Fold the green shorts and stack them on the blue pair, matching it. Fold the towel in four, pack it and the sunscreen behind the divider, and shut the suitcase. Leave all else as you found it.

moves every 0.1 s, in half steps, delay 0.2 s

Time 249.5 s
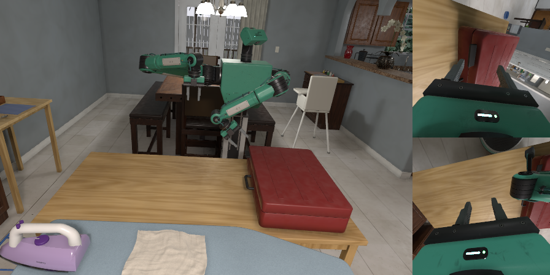C524 R486607610500600500600500500048e413570666 L560664607573568499568427499079e600578605

L508442530499498520500
L511442533499498520500
L514442536502498520500e551456501
L516444537502498520500
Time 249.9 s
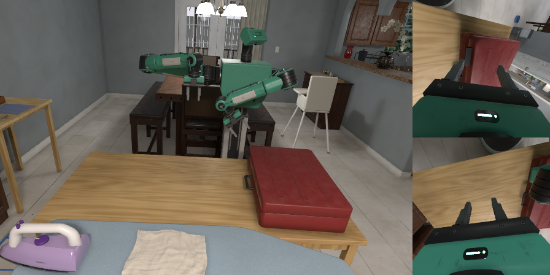C524 R486607610500600500600500500048e413570666 L561651613562579499579438500079e610568604

L514450536501498517500
L514460530501500514500
L512472520501500508500
L507488511
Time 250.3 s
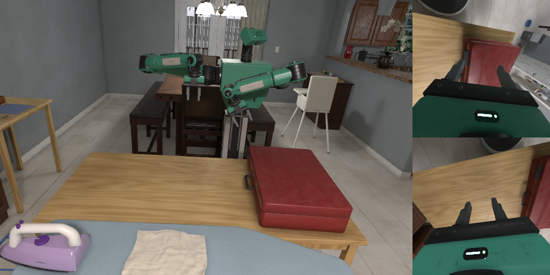C524 R486607610500600500600500500048e413570666 L563640620550587500587450500079e621559604

hold
L502498501500500500500
L503498503
hold
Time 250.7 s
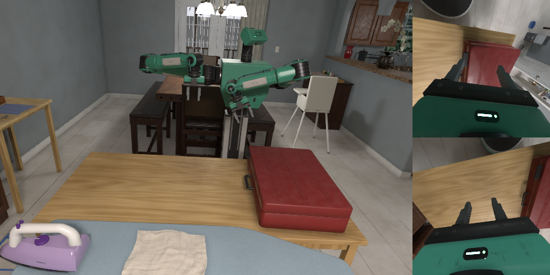C524 R486607610500600500600500500048e413570666 L564636622547589500589453500079e625557604

hold
hold
hold
hold
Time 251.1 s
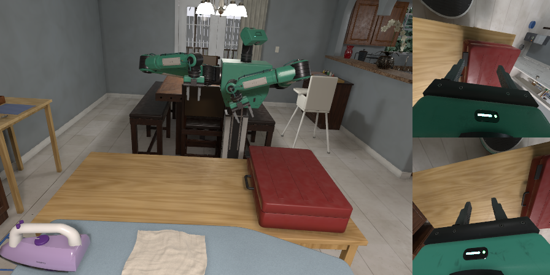C524 R486607610500600500600500500048e413570666 L565636622546589500589454500079e625557604

hold
hold
hold
hold
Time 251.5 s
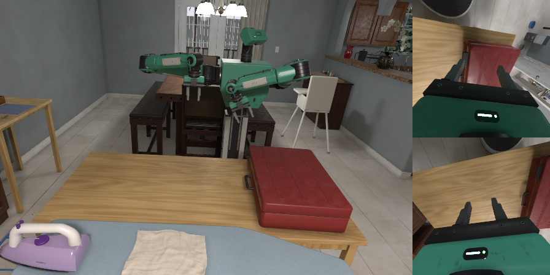C524 R486607610500600500600500500048e413570666 L564636622546589500589454500079e625557604

hold
hold
hold
hold
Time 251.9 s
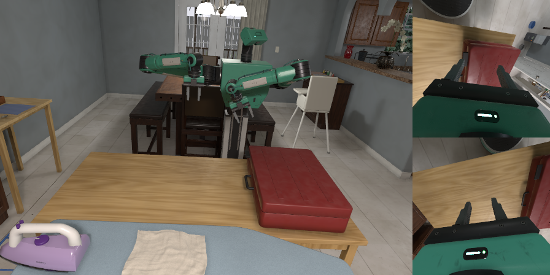C524 R486607610500600500600500500048e413570666 L565636622546589500589454500079e625557604

done
